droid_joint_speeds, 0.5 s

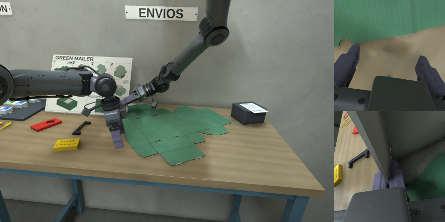R joints 41 30 -87 56 -15 37 66, 493 -75 66, 17 88 -44, 77 -40 -50, 7. L joints -4 13 -44 95 -51 -70 -9, 220 -6 31, -4 -18 -98, -97 26 0, 94. Torso joints 687. Base. Camera -491 109 435, 85 -36 -38, -38 -92 3

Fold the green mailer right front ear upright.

[-0.19, 0.16, 0.10, 0.37, 0.12, -0.27, 0.00, 1.00, 0.12, -0.19, -0.01, -0.17, 0.22, -0.07, 0.15, 0.53, 0.000, 0.000, 0.000, 0.000]
